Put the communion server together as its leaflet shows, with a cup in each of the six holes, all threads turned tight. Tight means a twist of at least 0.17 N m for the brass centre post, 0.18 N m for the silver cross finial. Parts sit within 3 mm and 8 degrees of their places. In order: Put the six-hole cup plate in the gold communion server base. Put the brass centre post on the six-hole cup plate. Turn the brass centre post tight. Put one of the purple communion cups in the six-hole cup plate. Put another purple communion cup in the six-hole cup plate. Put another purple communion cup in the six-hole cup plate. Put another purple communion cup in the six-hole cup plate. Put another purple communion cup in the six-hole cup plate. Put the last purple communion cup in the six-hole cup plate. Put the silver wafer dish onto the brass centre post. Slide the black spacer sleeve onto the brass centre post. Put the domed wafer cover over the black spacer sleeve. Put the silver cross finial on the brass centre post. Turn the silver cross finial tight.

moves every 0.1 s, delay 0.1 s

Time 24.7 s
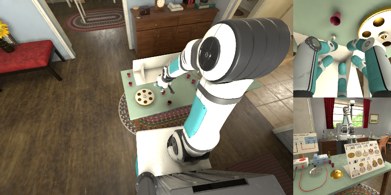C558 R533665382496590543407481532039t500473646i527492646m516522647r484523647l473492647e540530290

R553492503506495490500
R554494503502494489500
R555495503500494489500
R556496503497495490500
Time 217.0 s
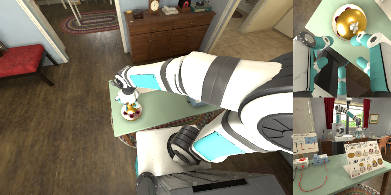C558 R473641326488599512599512507064t500460647i538488646m524532646r476532646l462488646e547528262

hold
hold
hold
R501499500
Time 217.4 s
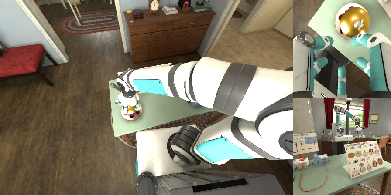C558 R473641324487598511599512508064t500460647i538488646m524532646r476532646l462488646e549528261

hold
hold
hold
hold
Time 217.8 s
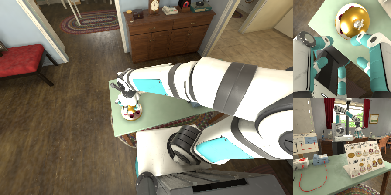C558 R473641324487599511599512508064t500460647i538488646m524532646r476532646l462488646e549528261

hold
hold
hold
hold
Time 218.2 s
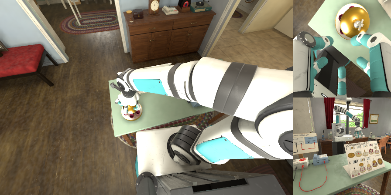C558 R473641324487599511599512508064t500460647i538488646m524532646r476532646l462488646e549528261

done
